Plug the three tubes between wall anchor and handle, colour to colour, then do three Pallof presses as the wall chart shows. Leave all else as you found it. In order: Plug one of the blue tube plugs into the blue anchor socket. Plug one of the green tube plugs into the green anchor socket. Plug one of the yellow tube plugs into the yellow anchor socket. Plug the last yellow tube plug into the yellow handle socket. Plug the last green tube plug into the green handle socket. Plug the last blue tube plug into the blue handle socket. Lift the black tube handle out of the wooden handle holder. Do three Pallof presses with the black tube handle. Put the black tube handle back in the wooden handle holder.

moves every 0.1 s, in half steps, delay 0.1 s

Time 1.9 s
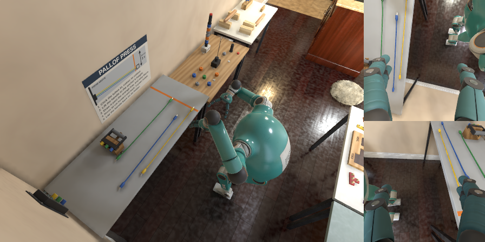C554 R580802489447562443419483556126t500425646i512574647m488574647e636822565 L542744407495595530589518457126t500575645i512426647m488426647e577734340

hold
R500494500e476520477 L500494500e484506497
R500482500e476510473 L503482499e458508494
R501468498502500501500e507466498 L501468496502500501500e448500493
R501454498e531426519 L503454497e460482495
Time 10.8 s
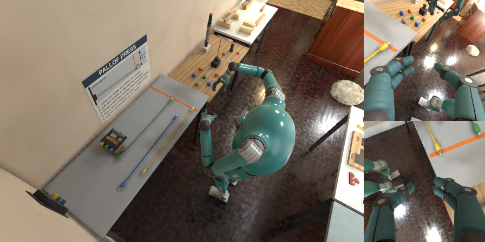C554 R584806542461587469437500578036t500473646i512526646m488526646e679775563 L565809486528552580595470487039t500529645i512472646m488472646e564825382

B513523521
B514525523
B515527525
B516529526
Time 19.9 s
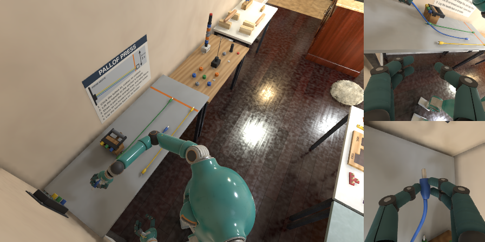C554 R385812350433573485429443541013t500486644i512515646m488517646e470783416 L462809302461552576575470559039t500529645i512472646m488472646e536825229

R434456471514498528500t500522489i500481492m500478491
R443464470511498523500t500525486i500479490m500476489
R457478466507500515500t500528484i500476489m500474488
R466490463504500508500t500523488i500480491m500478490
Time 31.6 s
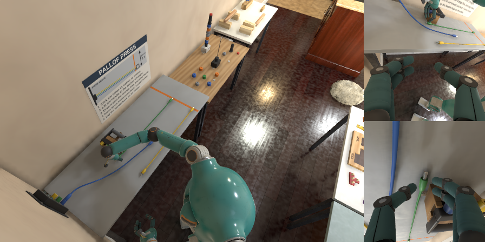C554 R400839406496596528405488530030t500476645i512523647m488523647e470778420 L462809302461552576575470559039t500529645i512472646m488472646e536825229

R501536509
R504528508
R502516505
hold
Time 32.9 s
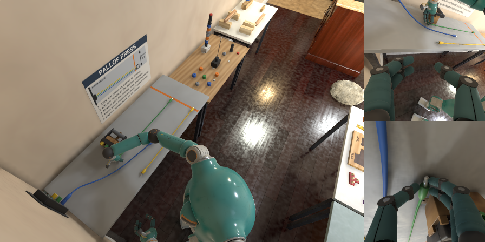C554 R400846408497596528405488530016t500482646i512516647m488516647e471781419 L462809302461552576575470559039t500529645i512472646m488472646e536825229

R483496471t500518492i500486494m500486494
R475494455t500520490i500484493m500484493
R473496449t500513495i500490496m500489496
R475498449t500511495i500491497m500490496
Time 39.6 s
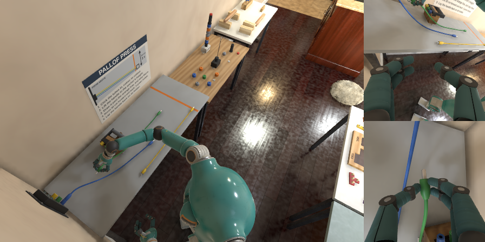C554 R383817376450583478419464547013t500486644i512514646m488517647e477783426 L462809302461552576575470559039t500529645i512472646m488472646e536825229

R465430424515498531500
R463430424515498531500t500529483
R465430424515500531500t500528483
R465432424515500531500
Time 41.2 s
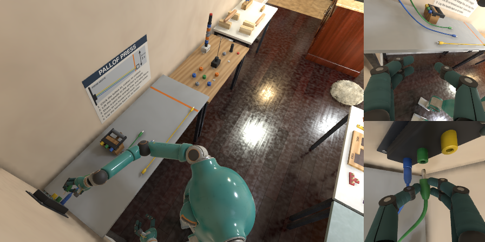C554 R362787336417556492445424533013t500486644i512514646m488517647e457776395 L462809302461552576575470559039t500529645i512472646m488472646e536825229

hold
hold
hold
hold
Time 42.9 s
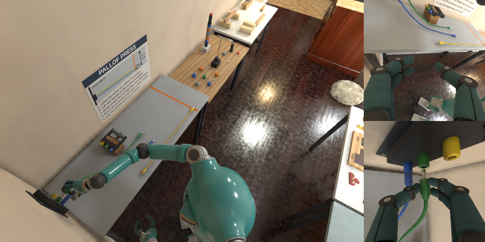C554 R361787333418557496446424535013t500486644i512514646m488517647e456775389 L462809302461552576575470559039t500529645i512472646m488472646e536825229

R493500489
R493500489
R495500490
R495500490
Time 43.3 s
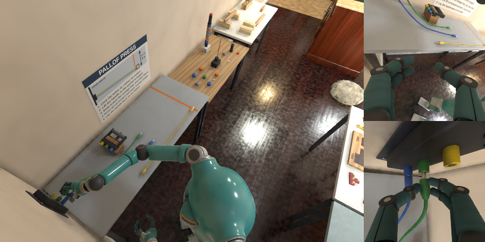C554 R360787330418557496446424535013t500486644i512514646m488517647e455775387 L462809302461552576575470559039t500529645i512472646m488472646e536825229

R493500489
R493500489
R495500490
R495502490
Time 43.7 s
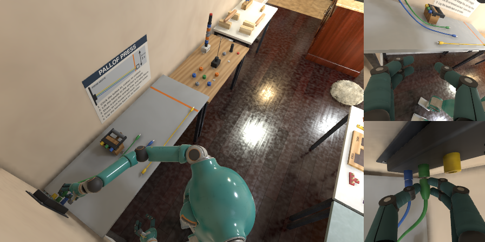C554 R358787328418557496446424535013t500486644i512514646m488517647e454774384 L462809302461552576575470559039t500529645i512472646m488472646e536825229

R493502489t500523488i500481491m500478490
R491502484t500526486i500478490m500475488
R489502482t500529483i500476488m500473486
R486502478m500473487
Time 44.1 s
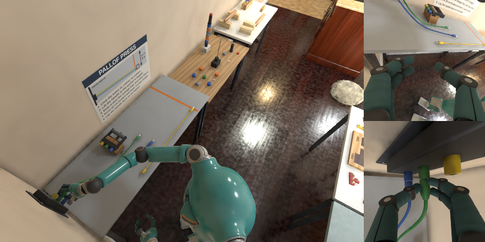C554 R358787328418557497446424536012t500486644i512514645m488517646e454774382 L463809302461552576575470559039t500529645i512472646m488472646e536825229

R485502476t500529482i500477489m500474488
R484502473
R497502497500498500500
hold
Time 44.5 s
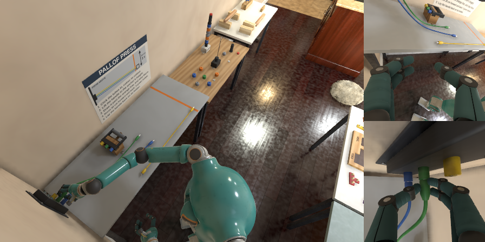C554 R358787327418557498446424536012t500486644i512514645m488516646e454773381 L463809303461552576575470559039t500529645i512472646m488472646e536825229

hold
hold
hold
hold
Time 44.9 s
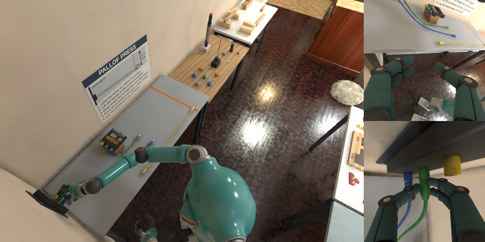C554 R358787328418557497446424535012t500486644i512514645m488516646e454774382 L462809302461552576575470559039t500529645i512472646m488472646e536825229

R501502498
R506502506
R506502506500498500500
R504502506
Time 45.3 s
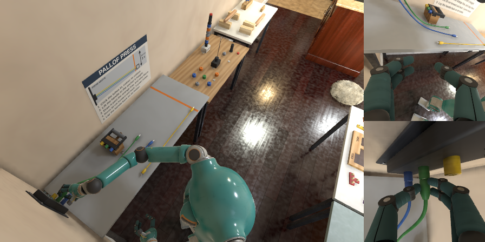C554 R358787328418557497446424535012t500486644i512514645m488516646e454774383 L462810302461552576575470559039t500529645i512472646m488472646e536825229

hold
hold
R502500501500500500500
hold
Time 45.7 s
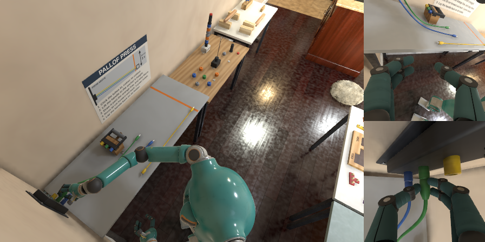C554 R358787328417556496446423535012t500486644i512514645m488516646e454775384 L462809302461552576575470559039t500529645i512472646m488472646e536825229

hold
hold
R500500500500500500500
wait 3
Rt500528484i500478489m500475488
Rt500514494i500489496m500488496
Rt500499500i500500501m500500501
Rt500498500i500502500m500502500
Rt500498500i500503500m500503500
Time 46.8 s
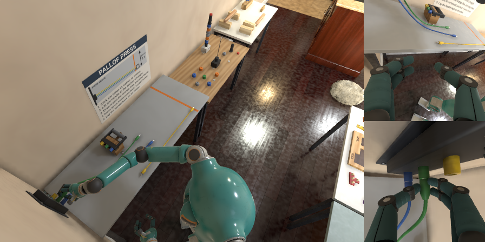C554 R358787328417556496447423535014t500484644i512514646m488517647e454775383 L462809302461552576575470559039t500529645i512472646m488472646e536825229

Rt500497499i500504499m500504499
Rt500492500i500509500m500507500
Rt500491501i500509501
hold
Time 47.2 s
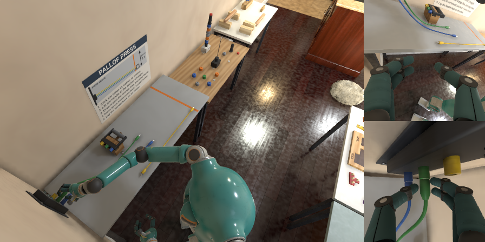C554 R358787328417556496446423535026t500478644i512521646m488523646e454775383 L462810302461552576575470559039t500529645i512472646m488472646e536825229

hold
hold
R516492508501500498500m500501500
R538480517
R560480529499500497500
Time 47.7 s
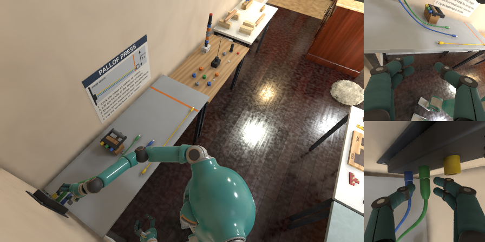C554 R359786328418557496446424535035t500474645i512525647m488525647e454775384 L462810302461552576575470559039t500529645i512472646m488472646e536825229

R574488536496500494500
R581508547496500488500
R580526555493500485500e532518574
R579540559491500482500e538520579
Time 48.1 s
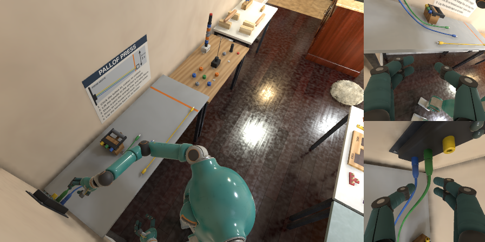C554 R375784336420560495443427537035t500473645i512525647m488526647e458778397 L462809302461552576575470559039t500529645i512472646m488472646e536825229

R580544561490500480500e544522576
R578548561490500480500e549522574
R578546563490500480500
R578546563490500480500 L500500500
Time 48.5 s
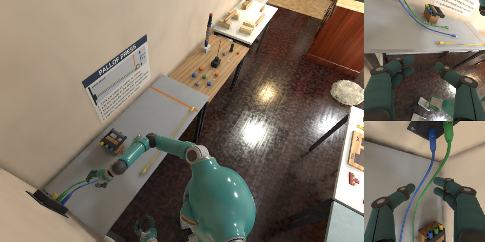C554 R392793349429570490433438541035t500473645i512525647m488526647e468783414 L462810302461552576575470559039t500529645i512472646m488472646e536825229

R578546563490500480500
R578546561489500482500
R577546560491500482500
R577546560492500480500
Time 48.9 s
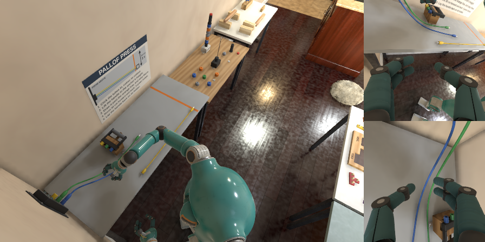C554 R409804363439578484425451546035t500473645i512525647m488526647e482786430 L462810302461552576575470559039t500529645i512472646m488472646e536825229

R577544560490500480500
R578546563490500480500
R578546561491500482500
R578546561491500482500
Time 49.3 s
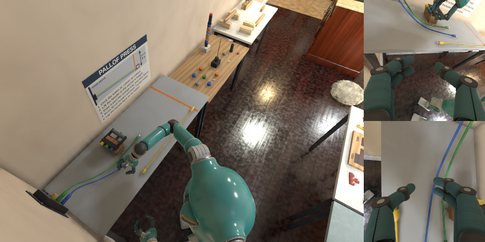C554 R427813376451585478419466548035t500473645i512525647m488526647e501786443 L462810302461552576575470559039t500529645i512472646m488472646e536825229

R577546560490500480500
R575546560490500480500
R569544558491500482500
R560536548494500485500
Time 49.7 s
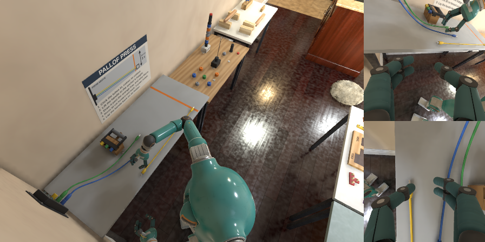C554 R444823389463589472416481551035t500473645i512525647m488526647e523786450 L462810302461552576575470559039t500529645i512472646m488472646e536825229

R550530538496500488500
R531520526496500492500
hold
R501502503
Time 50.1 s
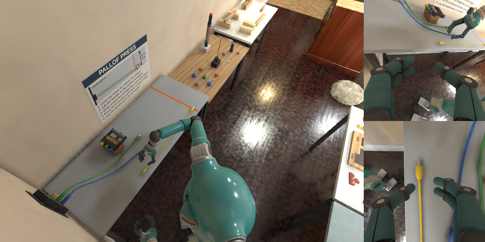C554 R454830397471590468415490551035t500473645i512525647m488526647e536787451 L462810302461552576575470559039t500529645i512472646m488472646e536825229

hold
hold
R494512485
R487532464
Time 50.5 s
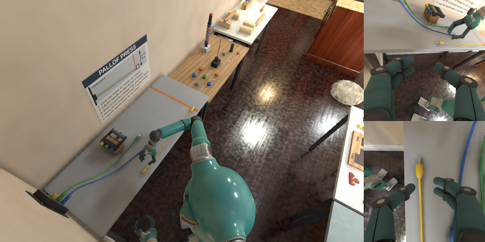C554 R455830397471590468415491551035t500473645i512525647m488526647e537787452 L462810302461552576575470559039t500529645i512472646m488472646e536825229

R483544456500502500500
R485544459
R490540469500502500500
R494536481
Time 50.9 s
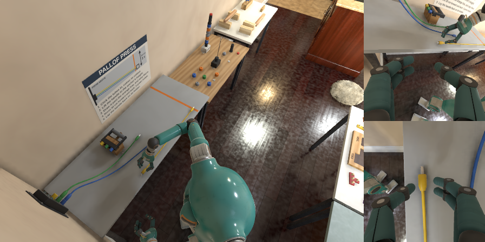C554 R451839389471590468415491552035t500473645i512525647m488526647e531792449 L462810302461552576575470559039t500529645i512472646m488472646e536825229

R498532493
R501526498
R500518500
hold
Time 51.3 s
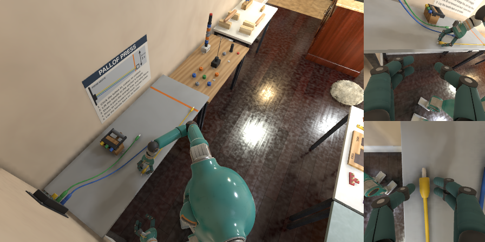C554 R451845387471590468415491552035t500473645i512525647m488526647e530796447 L462810302461552576575470559039t500529645i512472646m488472646e536825229

Rt500499501
hold
Ri500499500m500499500
R500504500t500508501i500491500m500491500
R498506499t500511500i500488500m500488500
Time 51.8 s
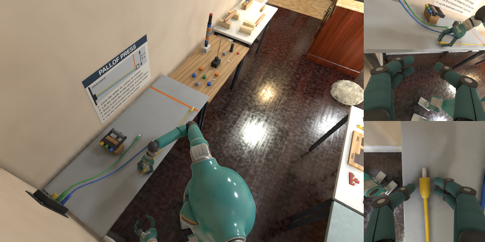C554 R451845387471590468415491552034t500474645i512525647m488526647e530796447 L462810302461552576575470559039t500529645i512472646m488472646e536825229

Rt500512500i500488500m500488500
Rt500508497i500494498m500493498
R503508499t500519491i500485494m500483494
R503508499501500498500t500529483i500477488m500475489
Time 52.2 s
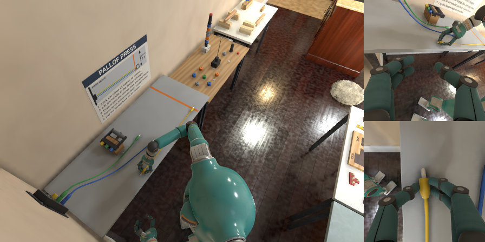C554 R450845387470590469415490552016t500484645i512515647m488518646e530796447 L462810302461552576575470559039t500529645i512472646m488472646e536825229

R503494499t500530483i500475488m500473488
R503474499m500472488
R492450493499500502500t500525486i500477489m500475489
R481434481501500503500t500520490i500482492m500480492
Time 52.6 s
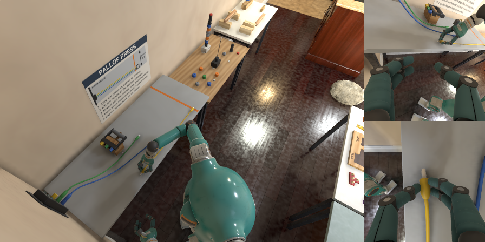C554 R451842387471590469415490552013t500486644i512514646m488517646e529795447 L462810302461552576575470559039t500529645i512472646m488472646e536825229

R459428471504500508500t500519491m500481493
R439430462506500515500
R425434459509498518500t500521490i500481492m500479492
R419438457510498520500t500524487i500479490m500477490
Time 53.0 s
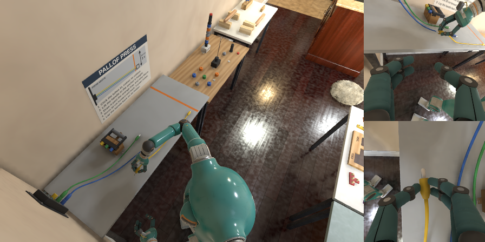C554 R440827380464589472416482552013t500485644i512514646m488517646e517791447 L462809302461552576575470559039t500529645i512472646m488472646e536825229

R419440457510498520500t500527485i500477489m500475488
R419440457510498520500t500522489i500481492m500479491
R419438459510498520500t500520491i500483493m500481492
R419438459510498520500
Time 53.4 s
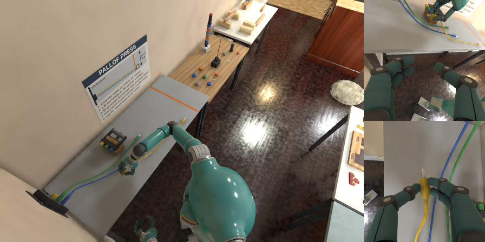C554 R422814371451584478419465548013t500485644i512514646m488517646e498788440 L462810302461552576575470559039t500529645i512472646m488472646e536825229

R419440457509498522500t500520490
R419440457509498522500
R419440457510498520500
R419440457510498520500
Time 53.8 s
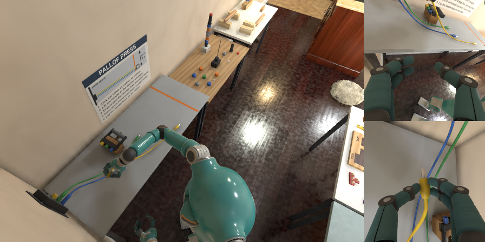C554 R404800362438577483425450544013t500485644i512514646m488517646e481785429 L462810302461552576575470559039t500529645i512472646m488472646e536825229

R421440460510498520500t500523488i500481491m500478490
R419440459509498522500t500526486i500478490m500476489
R419440457509498522500t500529483i500476488m500474487
R419442457510498520500
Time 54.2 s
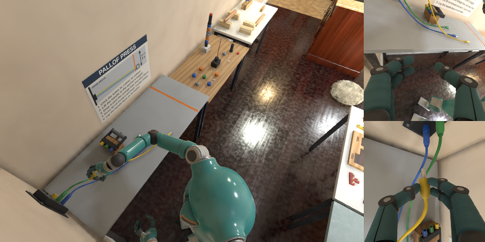C554 R386787353428568488434436539013t500485644i512514646m488516646e468780417 L462810302461552576575470559039t500529645i512472646m488472646e536825229

R423444459508498520500
R428450458509500518500
R440464458506500513500
R456480455504498508500
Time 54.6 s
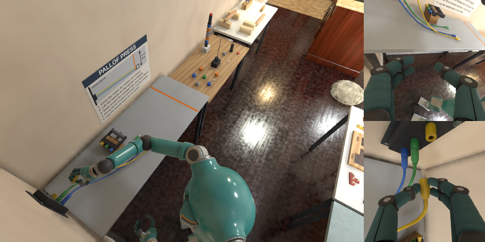C554 R369775344419558492443425533013t500485644i512514646m488516646e459775403 L462810302461552576575470559039t500529645i512472646m488472646e536825229

R469492460
R478496467499500502500
R487500476t500526486i500478489m500476488
Rt500520490i500483492m500480491
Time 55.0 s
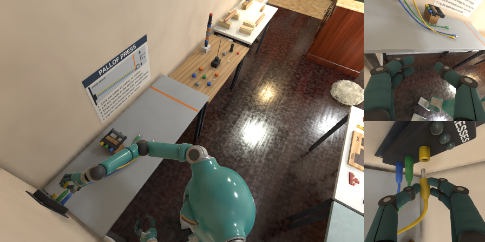C554 R363774335418557492444424532013t500485644i512514646m488516646e455772393 L462810302461552576575470559039t500529645i512472646m488472646e536825229

Rt500519491i500483493m500481492
hold
hold
hold
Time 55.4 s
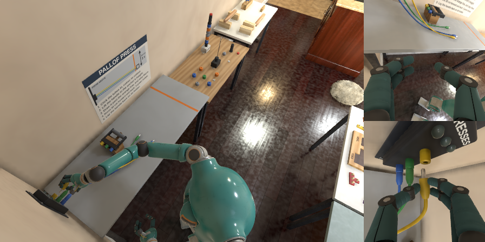C554 R363774335418556491444424533013t500485644i512514646m488516646e455772391 L462810302461552576575470559039t500529645i512472646m488472646e536825229

hold
hold
hold
hold
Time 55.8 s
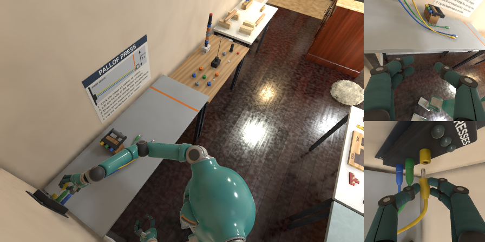C554 R363774335418556491444424533013t500485644i512514646m488516646e455772392 L462810302461552576575470559039t500529645i512472646m488472646e536825229

hold
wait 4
R497500497500502500500
R494498494500506500500
R492496491502510501500
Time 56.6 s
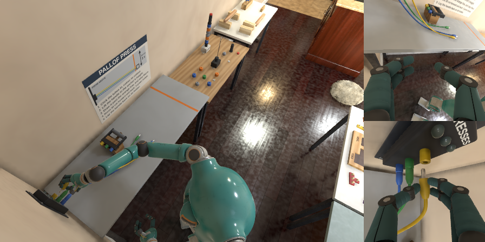C554 R363774335418556492444424533013t500485644i512514646m488516646e455772391 L462810302461552576575470559039t500529645i512472646m488472646e536825229

R493496489502510501500
R495498490
R494498492
R494500492
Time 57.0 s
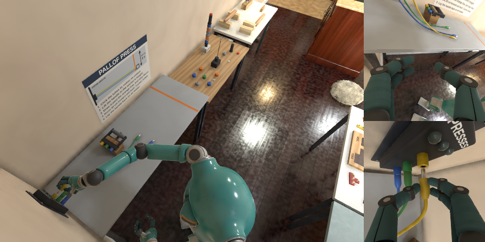C554 R361773333417556497447423536013t500485644i512514646m488516646e454770387 L462810302461552576575470559039t500529645i512472646m488472646e536825229

R495500490
R493500489
R493500489t500523489i500481491m500478490
R495500490t500526486i500479489m500476488
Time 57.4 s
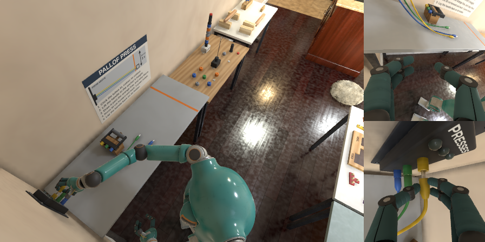C554 R360773331417556497447423536013t500485644i512514646m488516646e453770384 L462810302461552576575470559039t500529645i512472646m488472646e536825229

R495500490t500529484i500476488m500473487
R495500490
R495500490
R495500490
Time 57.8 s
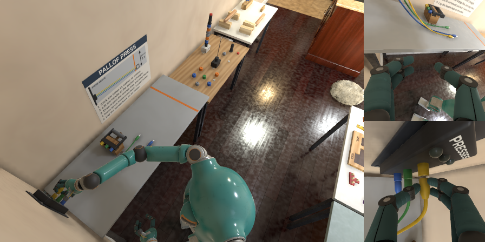C554 R358773329417556497447423536013t500485644i512513646m488516646e453769382 L462810302461552576575470559039t500529645i512472646m488472646e536825229

R493500489
R492500487
R491500482
R488500479
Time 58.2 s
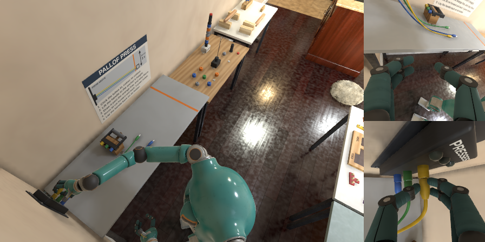C554 R358773328418556498447423536013t500485644i512513646m488516646e453768380 L462809302461552576575470559039t500529645i512472646m488472646e536825229

R487500476t500530482m500475488
R484500473
R483500471
R498502495500498500500
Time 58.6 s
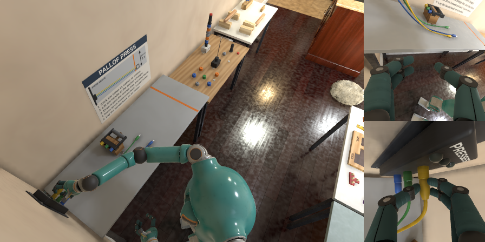C554 R358773328418557499447423536012t500485644i512513645m488515646e452768378 L463809303461552576575470559039t500529645i512472646m488472646e536825229

hold
hold
hold
hold
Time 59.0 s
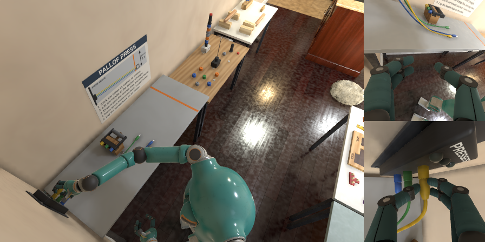C554 R358773328418557499447423536012t500485644i512513645m488516646e452768379 L462810302461552576575470559039t500529645i512472646m488472646e536825229

hold
R501500498497496501500
R504500506
R506500506
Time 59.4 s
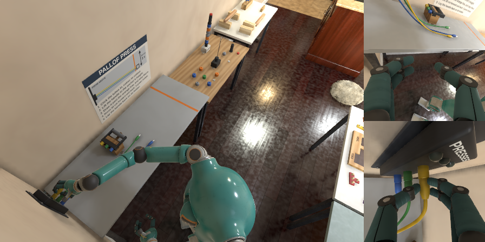C554 R358773328417556497447423536012t500485644i512513645m488516646e453769380 L462810302461552576575470559039t500529645i512472646m488472646e536825229

hold
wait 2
R502498501500500500500
hold
hold
